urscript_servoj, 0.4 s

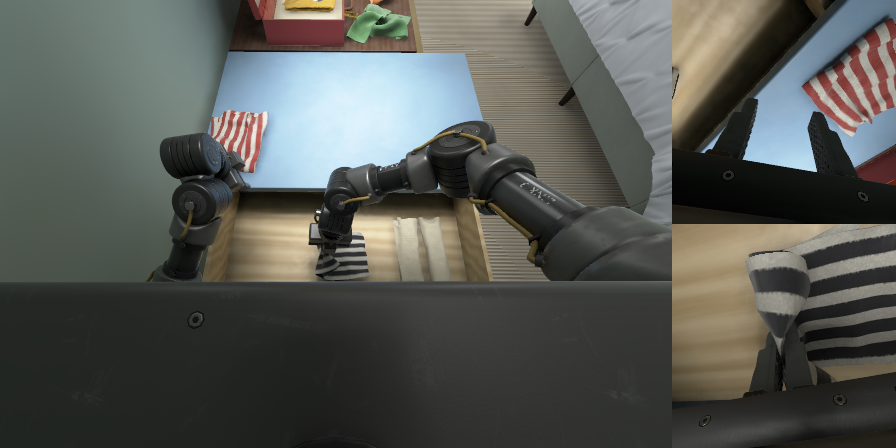R joints 62 -2 -117 78 -50 -22 -12, 380 30 711, 0 15 -99, -1 -99 -15, 5. L joints 10 11 -19 121 30 -105 -67, 496 240 912, 41 -4 -91, 79 51 34, 50. Torso joints 816. Base. Head 0 66. Camera 110 0 1488, 41 0 -91, 0 -100 0
servoj([1.0741, -0.0417, -2.0452, 1.3678, -0.8772, -0.3759, -0.2043]) # right
rq_move(243) # right
servoj([0.1793, 0.1975, -0.3345, 2.1183, 0.5258, -1.8412, -1.1752]) # left
rq_move(139) # left
set_torso([0.816])
set_base([0.000, 0.000, 0.0000])
set_head([-0.0016, 1.1529])

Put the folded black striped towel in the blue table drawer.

servoj([1.0196, -0.1831, -2.0664, 1.1373, -0.9163, -0.3184, -0.2323]) # right
rq_move(255) # right
servoj([0.1787, 0.1968, -0.3331, 2.1185, 0.5265, -1.8409, -1.1774]) # left
set_base([0.000, 0.000, -0.0002])
